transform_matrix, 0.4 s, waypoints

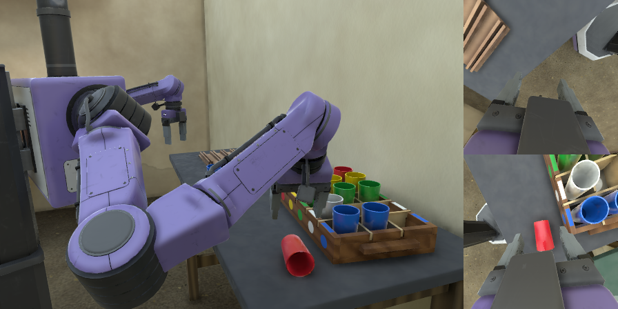R 339 -437 118, 26 33 -91, 79 -61 0, 75. L 512 333 129, 0 0 -100, -96 -26 0, 74. Base. Camera -138 -830 384, 61 75 -24, 77 -63 -3
right matrix: 0.554 0.791 0.260 0.339 0.716 -0.612 0.334 -0.437 0.424 0.001 -0.906 0.118; gripper: 0.075
left matrix: 0.265 -0.964 0.003 0.512 -0.964 -0.265 -0.002 0.333 0.002 -0.002 -1.000 0.129; gripper: 0.074
base: 0.000 0.000 0.000

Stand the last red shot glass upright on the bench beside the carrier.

right matrix: 0.557 0.790 0.256 0.338 0.716 -0.613 0.333 -0.438 0.420 -0.002 -0.907 0.023
left matrix: 0.265 -0.964 0.002 0.512 -0.964 -0.265 -0.002 0.333 0.002 -0.002 -1.000 0.129
